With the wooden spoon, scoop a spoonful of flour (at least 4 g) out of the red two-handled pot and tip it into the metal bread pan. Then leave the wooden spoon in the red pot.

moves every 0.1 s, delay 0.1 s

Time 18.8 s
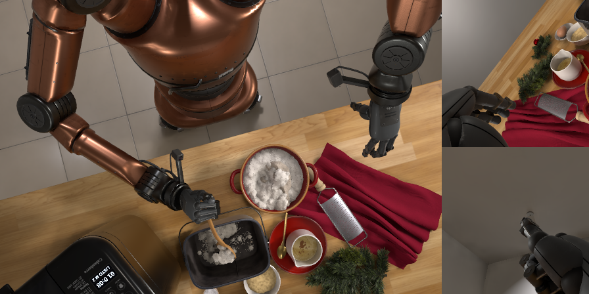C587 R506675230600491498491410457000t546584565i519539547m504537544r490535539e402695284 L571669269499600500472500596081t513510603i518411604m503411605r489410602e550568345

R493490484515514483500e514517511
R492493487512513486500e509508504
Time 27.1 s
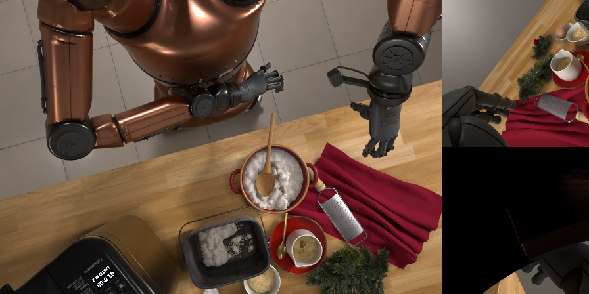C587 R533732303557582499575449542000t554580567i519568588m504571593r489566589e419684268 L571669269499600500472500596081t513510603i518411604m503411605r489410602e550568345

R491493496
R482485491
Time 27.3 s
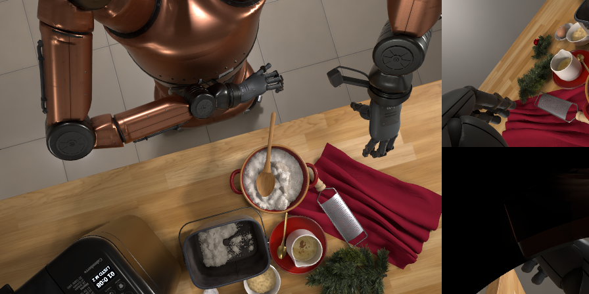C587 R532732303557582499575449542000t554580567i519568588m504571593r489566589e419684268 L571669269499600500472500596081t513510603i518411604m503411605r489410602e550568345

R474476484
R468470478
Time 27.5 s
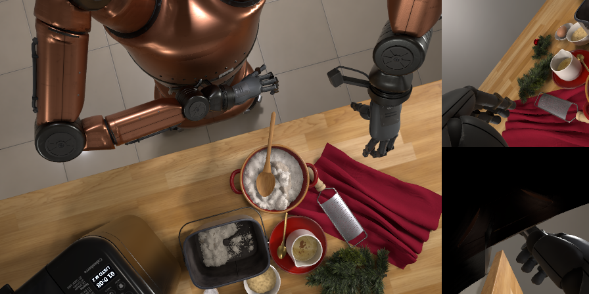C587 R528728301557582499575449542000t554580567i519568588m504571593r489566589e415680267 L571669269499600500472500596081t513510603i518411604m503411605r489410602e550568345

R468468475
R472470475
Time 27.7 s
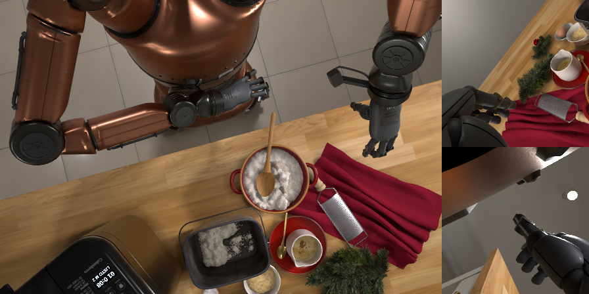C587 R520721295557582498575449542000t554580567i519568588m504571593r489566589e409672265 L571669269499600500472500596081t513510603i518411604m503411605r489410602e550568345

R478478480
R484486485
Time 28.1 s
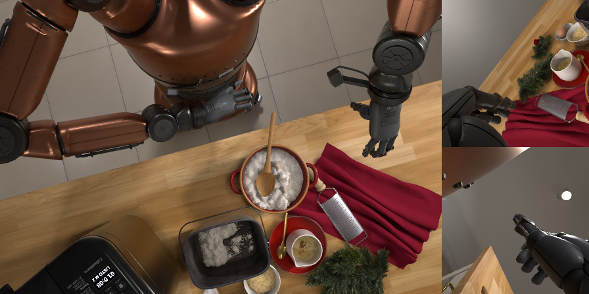C587 R512712287557582499575449542000t554580567i519568588m504571593r489566589e399657265 L571669269499600500472500596081t513510603i518411604m503411605r489410602e550568345

hold
R500500500
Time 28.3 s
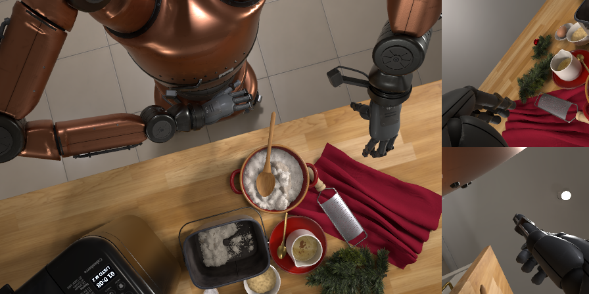C587 R512712287557582499575449542000t554580567i519568588m504571593r489566589e398656266 L571669269499600500472500596081t513510603i518411604m503411605r489410602e550568345

hold
hold
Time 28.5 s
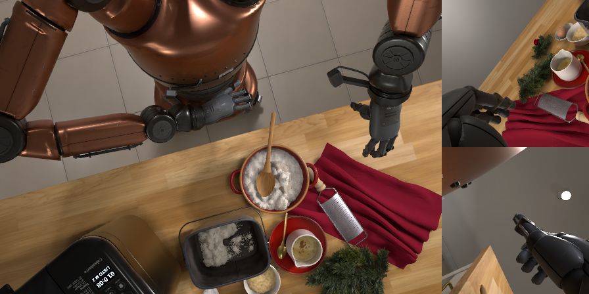C587 R512712287557582499575449542000t554580567i519568588m504571593r489566589e398656266 L571669269499600500472500596081t513510603i518411604m503411605r489410602e550568345

hold
hold
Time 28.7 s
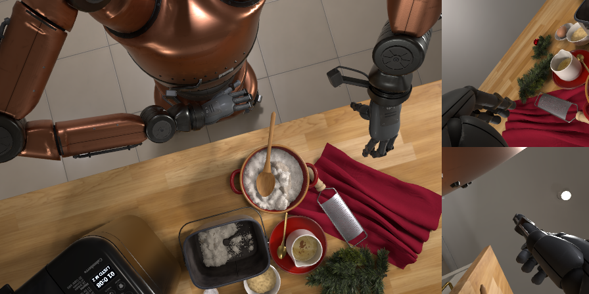C587 R512712287557582499575449542000t554580567i519568588m504571593r489566589e398656266 L571669269499600500472500596081t513510603i518411604m503411605r489410602e550568345

hold
hold
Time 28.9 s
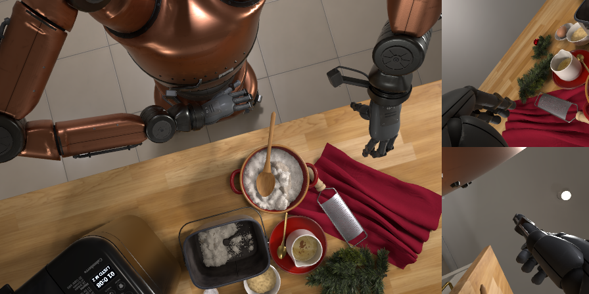C587 R512712287557582499575449542000t554580567i519568588m504571593r489566589e398656266 L571669269499600500472500596081t513510603i518411604m503411605r489410602e550568345

done
